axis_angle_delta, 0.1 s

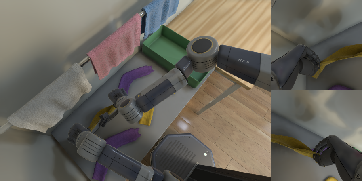R 548 78 89, 3 0 -100, 97 -24 3, 0, tips 17 43 122, 21 59 125, 4 58 125, -12 55 122, -28 57 109. L 552 268 90, 1 0 -100, -97 -26 -1, 0, tips 16 -44 121, 21 -57 125, 4 -56 124, -12 -54 121, -28 -56 109. Camera 315 171 775, 28 -28 -92, -74 -67 -3

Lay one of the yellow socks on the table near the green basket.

right position: -1.6 -3.1 1.0; rotation: -0.49 0.87 0.03 0.3; gripper: 0.0; thumb: 0.0 0.9 -0.3; index: -0.1 -0.9 -0.3; middle: 0.0 -0.4 -0.2; ring: 0.0 0.0 0.0; little: 0.0 0.0 0.0
left position: -1.7 -3.0 1.0; rotation: -0.26 0.93 -0.25 0.2; thumb: 0.1 -0.8 -0.3; index: 0.0 0.8 -0.3; middle: 0.0 0.2 -0.1; ring: 0.0 0.0 0.0; little: 0.0 -0.1 0.0
